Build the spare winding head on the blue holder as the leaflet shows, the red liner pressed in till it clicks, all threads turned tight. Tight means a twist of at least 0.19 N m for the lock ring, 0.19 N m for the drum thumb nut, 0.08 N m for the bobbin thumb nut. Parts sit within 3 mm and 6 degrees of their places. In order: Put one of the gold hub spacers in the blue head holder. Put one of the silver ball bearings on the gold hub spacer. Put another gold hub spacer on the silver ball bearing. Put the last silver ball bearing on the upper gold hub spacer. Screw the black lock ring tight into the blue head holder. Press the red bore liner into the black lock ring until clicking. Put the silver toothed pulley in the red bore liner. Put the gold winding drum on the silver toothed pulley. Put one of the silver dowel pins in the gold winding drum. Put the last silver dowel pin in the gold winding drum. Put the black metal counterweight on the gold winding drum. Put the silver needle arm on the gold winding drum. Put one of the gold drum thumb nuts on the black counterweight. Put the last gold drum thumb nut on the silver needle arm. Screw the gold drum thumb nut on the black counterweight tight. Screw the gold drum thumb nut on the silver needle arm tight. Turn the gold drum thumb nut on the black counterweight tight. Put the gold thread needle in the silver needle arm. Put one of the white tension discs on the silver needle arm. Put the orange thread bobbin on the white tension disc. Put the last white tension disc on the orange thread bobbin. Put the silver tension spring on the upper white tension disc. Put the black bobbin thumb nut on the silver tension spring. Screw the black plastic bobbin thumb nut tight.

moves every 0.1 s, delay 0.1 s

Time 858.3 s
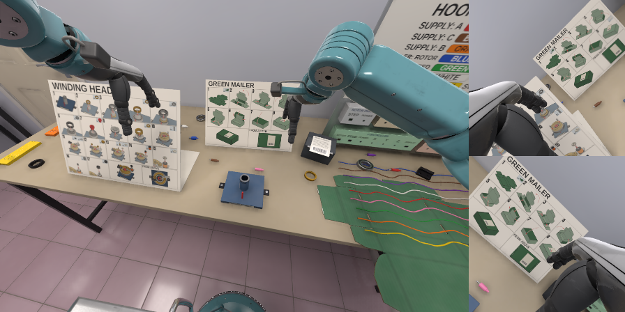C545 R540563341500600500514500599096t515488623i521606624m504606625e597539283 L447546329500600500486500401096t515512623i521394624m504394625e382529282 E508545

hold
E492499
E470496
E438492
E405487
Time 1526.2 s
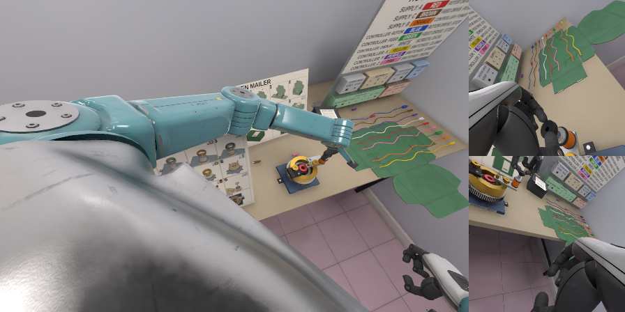C558 R612625238500600500547500588016t516525607i517569607m506543574e609545151 L593628330500600501411500454010t518470606i518435607m507456570e500561323 E539558

L501500501500528500500m500500497
L501500501500515499500m500500497
hold
L500500501500501500500m500500497
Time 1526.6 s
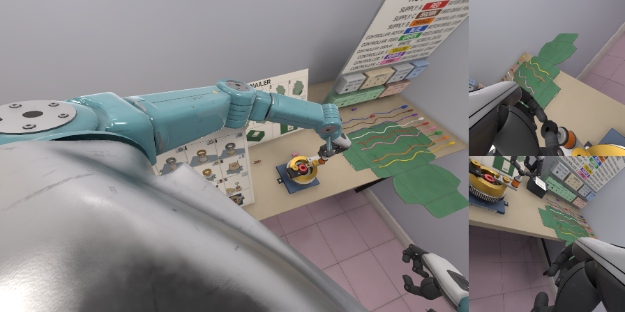C558 R612625238500600500547500588016t516525607i517569607m506543574e609545151 L593628330500600501401500487010t518470606i518435607m507456567e500561324 E539558

hold
hold
L500500500500489500500i501507497m500499498
L500500500500476500500t500497499i501503499m500500499
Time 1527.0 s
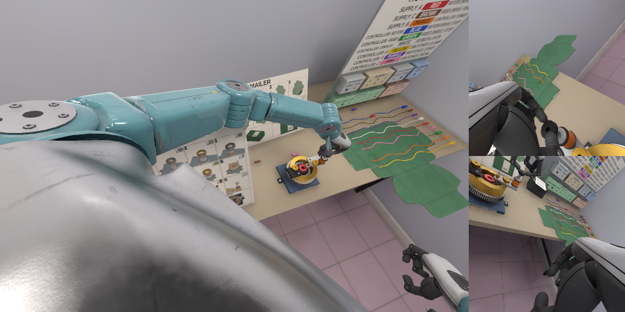C558 R612625238500600500547500588016t516525607i517569607m506543574e609545151 L593628330500600501401500485010t518470606i518435607m507456564e500561324 E539558

L500500500500463500500t500501500i500499500m500500501
L500500500500453500500
L500500499500447499500t500502500i499498500
L500500499500446499500t500498500i500502501m499500510
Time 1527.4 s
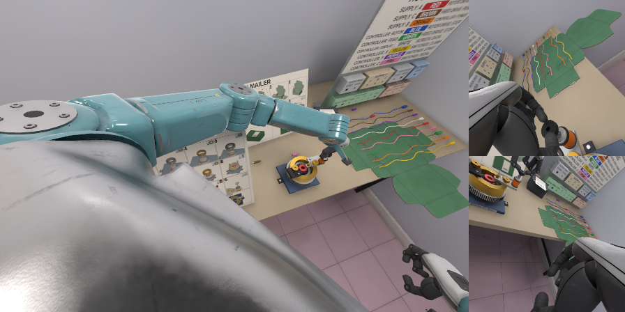C558 R612625238500600500547500588016t516525607i517569607m506543574e609545151 L593628330499600500425500434011t518471606i518434607m507456565e505563318 E539558

L500500498501454500500t500495500i500504501
L500501498501467501500t500499500
L500500499500491501500i500501500
L500501499500515500500t501497498i501503498m500500499
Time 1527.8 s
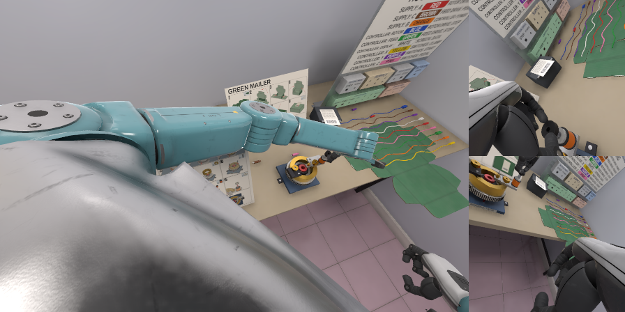C558 R612625238500600500547500588016t516525607i517569607m506543574e609545151 L593628330500600501472500404010t517471607i517436609m506456574e514563306 E539558

L500501500500535500500m500500497e473502536
L499501500500548500500t501495498i501504498
L500501500499552501500t500495498i500505498m500500497
L500501500499550501500m501500497e480491524
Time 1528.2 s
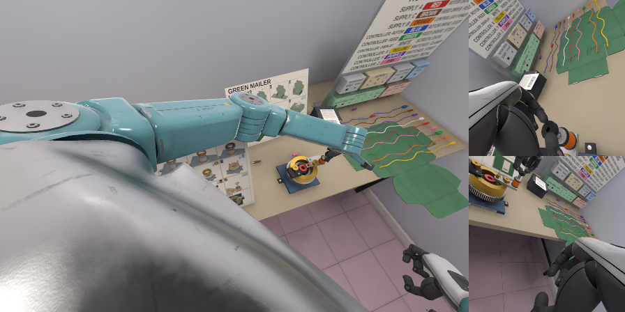C558 R612625238500600500547500588016t516525607i517569607m506543574e609545151 L593628330500600501427501431010t518471606i518435608m506456571e503563320 E539558

L500501500499544500500t500494498i501506498m501500497
L500501501499535499500
L500501501500516499500t500497499i500503499
L500501500500493500500t500501500i499500500m499500502e501497500
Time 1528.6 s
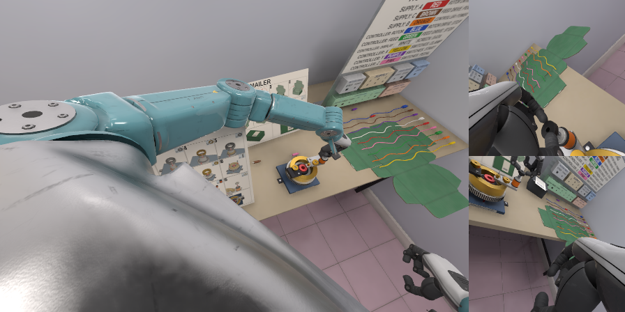C558 R612625238500600500547500588016t516525607i517569607m506543574e609544151 L593628330500600501402500481010t518471607i518436608m507456568e500560324 E539558

L499501500500471500500i500499500
L499501500500456500500t500502500i500498500
L500501500500449500500t500503500i500497500
L501500499500446500500t500504500i500497500
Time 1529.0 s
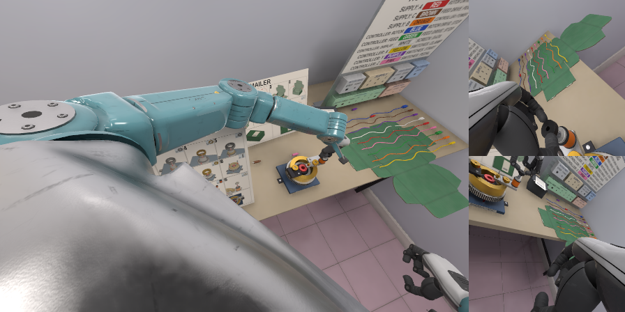C558 R612625238500600500547500588016t516525607i517569607m506543574e609545151 L593628330499600500420500440012t517472606i518434608m506456570e504561320 E539558

L500499499501450500500t500495500i499500500m500500504
L500499499501461500500t500495500i499500500
L500500499
L500500499501505500500t500501500i500501500
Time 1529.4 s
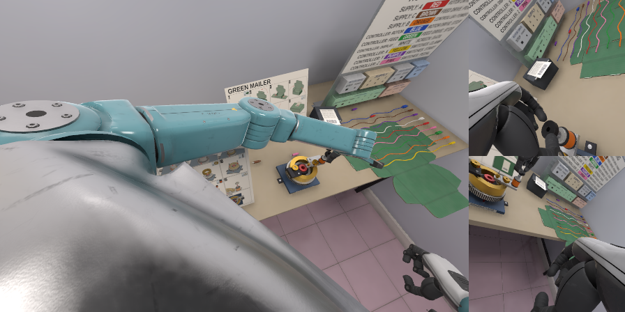C558 R612625238500600500547500588016t516525607i517569607m506543574e608545151 L593628330500600500470500405011t517471607i517433608m506456573e514562306 E539558

L500500501500527500500t500500499i500503499m500500499
L500501502500544500500t500497498i501506498m500500497e469500539
L500501501500551500500t501494497i502508497
L500500500500551500500t501495498i501505498m500500497
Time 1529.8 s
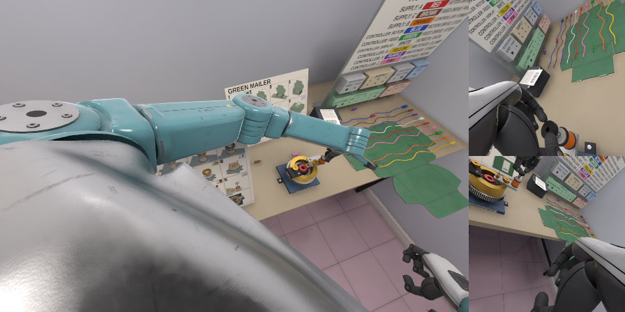C558 R612625238500600500547500588016t516525607i517569607m506543574e609545151 L593628330500600501433500426010t517471606i518435607m506456572e504562319 E539558

L500500500499547500500t501494498i501506498m500500497e485490519
L500500500499539500500t500493498m501500497
L500500501500525499500t500495498i501504498m500500499
L500500501500502499500t500499499i500501499m500500501
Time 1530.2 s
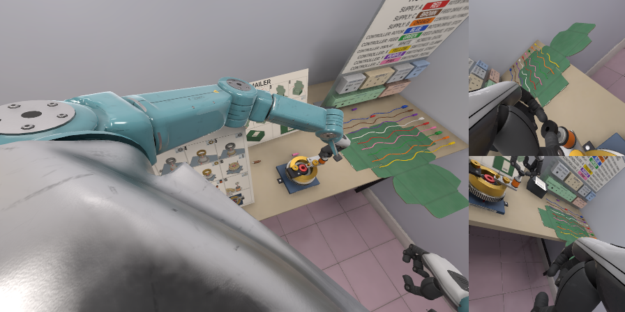C558 R612625238500600500547500588016t516525607i517569607m506543574e609545151 L593628330500600501402500478009t518470606i518435607m506456568e500560324 E539558

L500501500499479500500t500501500i500499500m499500502
L500500499499460500500t500502500i500498500m500500502e507509490
L500500499500449500500t500504501i500498500
L501499500501445500500t500503500i500498500
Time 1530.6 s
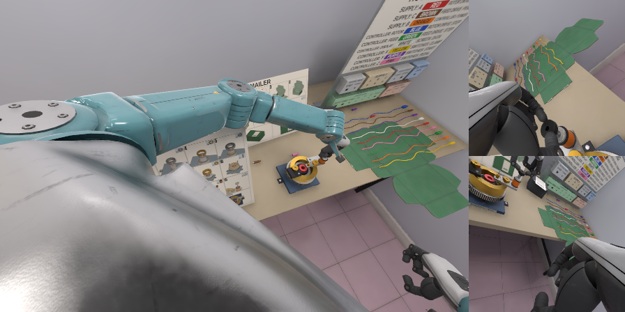C558 R612625238500600499547500588016t516525607i517569607m506543574e609545151 L593628330499600500416499445011t518471606i518434607m506456570e503562320 E539558

L501499500501448500500t500496500i499499501m500500504
L500499499501458500500
L499500498501474500500
L500500500501498500500t500501500i500501500
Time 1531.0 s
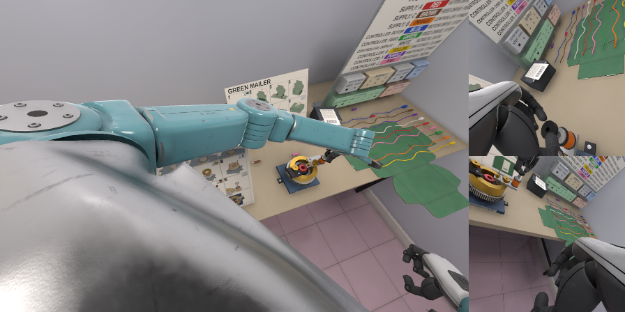C558 R612625238500600500547500588016t516525607i517569607m506543574e608545151 L593628330500600500468500405011t517470607i517432608m506457574e514563307 E539558

L500500501500521500500t500499499i500503499m500500499e485501522
L500500502500539501500t500496497i501506497m500500497
L500500501500550500500t500493497i501508497
L500500501500552500500m500500497e473495532
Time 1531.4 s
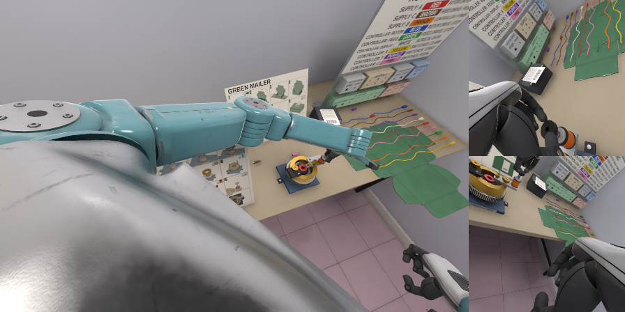C558 R612625238500600500547500588016t516525607i517569607m506543574e609545151 L593628330499600501438500422010t518470606i518434607m506457572e505564318 E539558

L500500500500550500500t500492497i501507497m500500497e482488524
L500500501499542500500m500500497
L501500501499531500500t500494498i501506498
L501500501500509499500t500498499i500503499m500500501
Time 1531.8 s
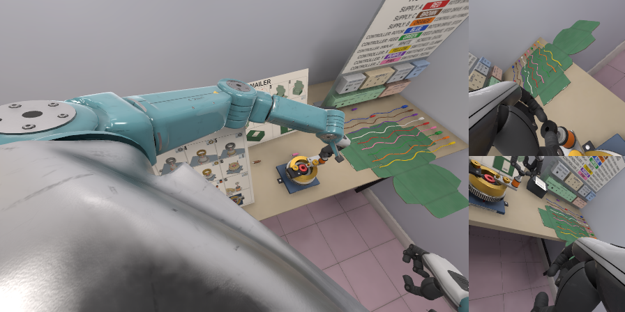C558 R612625238500600500547500588016t516525607i517569607m506543574e609545151 L593628330499600501403499476009t518470606i517434607m506457569e500560324 E539558

L500500500500486499500t500501500i500499500m500500502
L500501500500466500500t500501500i500498500
L500501500500454500500t500502500i500497500
L500500499500448499500t500503500
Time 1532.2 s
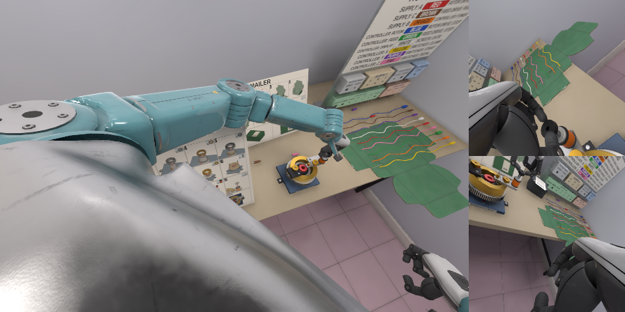C558 R612625238500600500547500588016t516525607i517569607m506543574e609545151 L593628330499600501413500451011t518470606i518433607m506457570e502562321 E539558

L501499499500446500500t500499500i500501500m500500504
L501499498501453500500t499495500i500504500
L500500498501465500500t499495500
L499500499501488500500t499501500i500504501
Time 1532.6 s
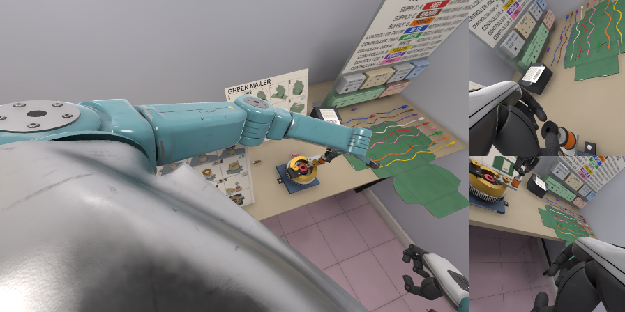C558 R612625238500600500547500588016t516525607i517569607m506543574e608545151 L593628330500600500465500406010t517470607i517434607m506457574e514563307 E539558

L499500500500512501500t501501499i500501500
L500501501500534501500t501498498i501504498m500500498e476500533
L500501500500547500500t501496498m500500497
L500501500499551500500t500497499m500500497
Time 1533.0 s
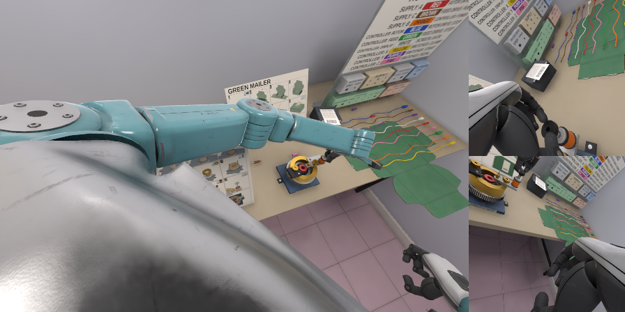C558 R612625238500600500547500588016t516525607i517569607m506543574e609545151 L593628330499600501443501418010t518471606i518435607m506457573e506563317 E539558

L500501500499551500500t500495499i500504499m500500497e479492525
L500501500499545500500m500500497
L500501500500536500500t501494498i501505498m500500497
Lt500497499i500503499m500500499
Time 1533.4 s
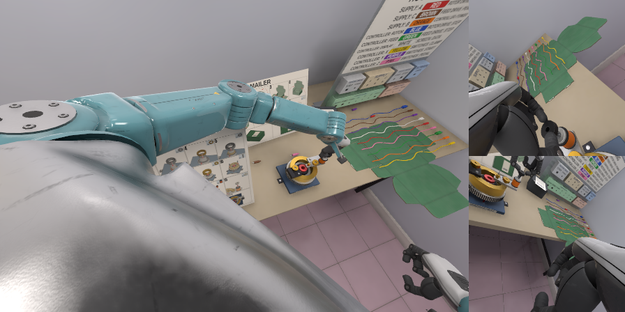C558 R612625238500600500547500588016t516525607i517569607m506543574e609545151 L593628330499600501404500472010t517470606i517435607m506457569e500560324 E539558

L500501500499495500500t500501500i500501500m500500502
L500501500499473500500i500499500
L500501500500456500500t500502500i500498500
L500501500501447500500t500503500i500497500
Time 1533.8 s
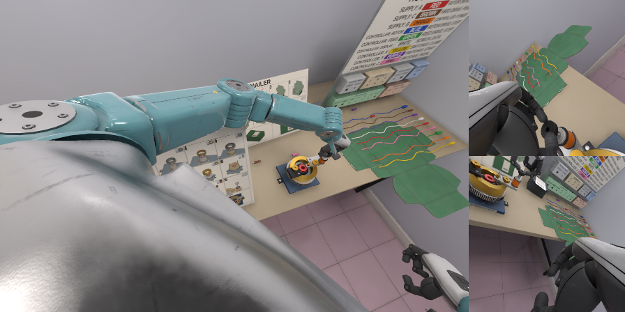C558 R612625238500600500547500588016t516525607i517569607m506543574e609545151 L593628330499600500410499457010t517471606i518435607m506457570e502561322 E539558

L501499499501444499500t500503500i500497500
L500499499501450499500t500495500i500504500m500500504
L500499499501461500500t500495500
Lt500496500
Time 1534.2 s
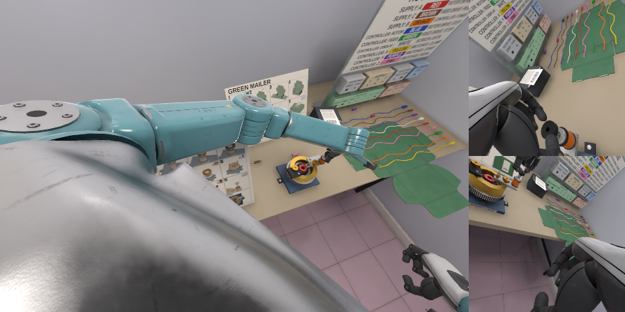C558 R612625238500600500547500588016t516525607i517569607m506543574e608545151 L593628330500600500462500408011t517471606i517434607m506457573e513563308 E539558

L500500499500505501500t501502500i500500501
L500501500500528500500t501499499i501503499m500500499
L500501501500544500500t501495497i501506497m500500497
L499500501500551500500i501507496e469498537
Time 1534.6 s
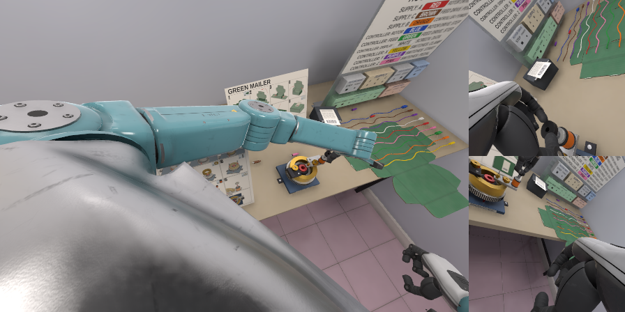C558 R612625238500600500547500588016t516525607i517569607m506543574e609545151 L593628330500600501448500415010t518471606i518435608m506457574e507564315 E539558

L500500500499551500500i501506498m500500497
L500500500499547500500t500493497i501507497m500500497e485490520
L500500500500539500500i502508497m500500497
L500500500500528499500t500492497m500500497
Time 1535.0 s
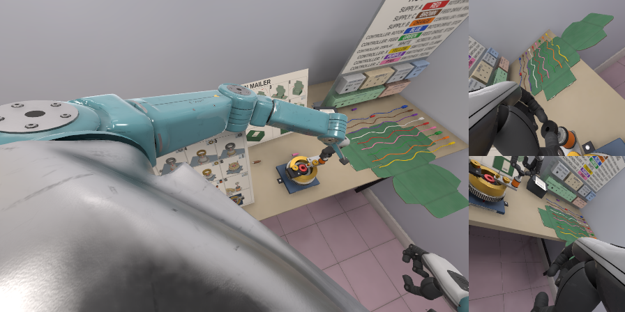C558 R612625238500600500547500588016t516525607i517569607m506543574e609545151 L593628330499600501405500468009t518470606i518435608m506457570e500561324 E539558

L501500501499515499500i502509496m500500497
hold
L500500500m500500497
hold
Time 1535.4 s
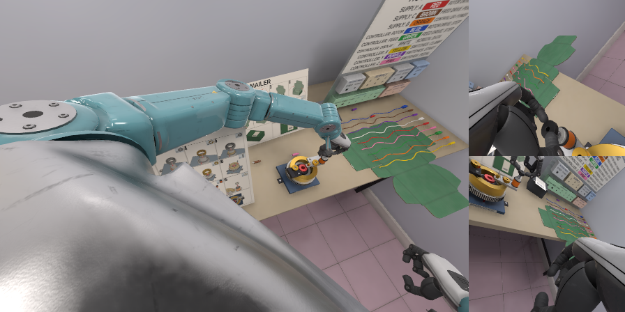C558 R612625238500600500547500588016t516525607i517569607m506543574e609545151 L593628330500600500401500487009t518470606i518436608m506457566e500561324 E539558

Li501508497m500500498
L500500500501492501500t500497499i500504499m501500500
L500500500500481501500t500501500i500499500m500500502
L499501499500467500500m500500502
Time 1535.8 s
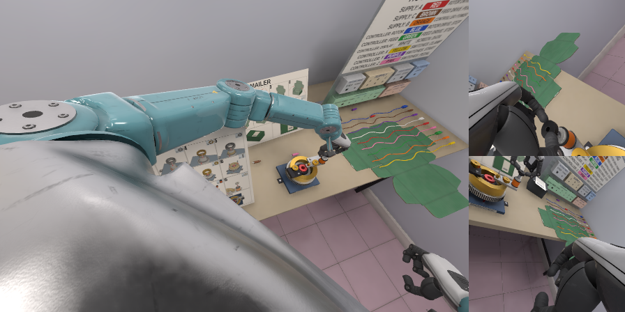C558 R612625238500600500547500588016t516525607i517569607m506543574e609545151 L593628330499600500403499475010t518471606i518436608m507457565e500560324 E539558

L499501499500455500500t500502500i500498500
L500500500501448500500t500503500i500497500
L500500500501446500500i499499500m500500503
L500499499501452499500t500495500i499501500m500500508
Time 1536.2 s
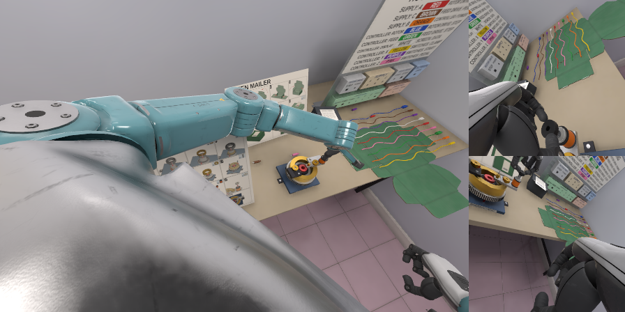C558 R612625238500600499547500588016t516525607i517569607m506543574e609545151 L593628330499600500442500418014t518473606i518433608m506457567e507563315 E539558

L500500499501462500500t500495500i499501500
L500501499500483500500
L500500499500507500500t500501499i500501499
L500500501500530501500t500499498i501504498m500500498e478500531
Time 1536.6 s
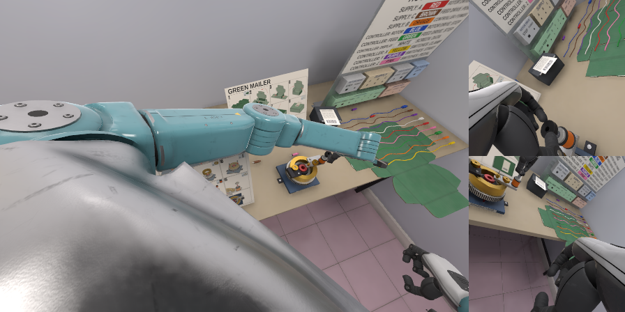C558 R612625238500600500547500588016t516525607i517569607m506543574e608545151 L593628330500600500466500406010t518470607i517434608m506457574e512563308 E539558

L499501502500545501500t500495497i501507497m500500497
L499501501500551500500t500493497i501508497m500500497
L500500500499551500500m500500497e476493527
L500501500499547500500t500492497i501508497m500500497
